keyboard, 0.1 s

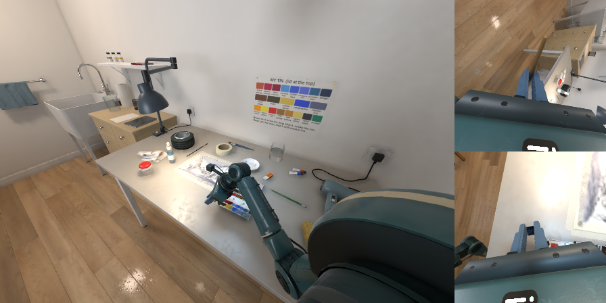R -76 510 418, -57 82 11, 21 1 98, 16. L -528 338 19, -35 70 62, 0 -66 75, 8. Base. Head -31 33. Camera 567, 0 55 84, 100 0 0

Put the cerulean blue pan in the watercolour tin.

R> d14 r3 w11 e2 x16 L> x8
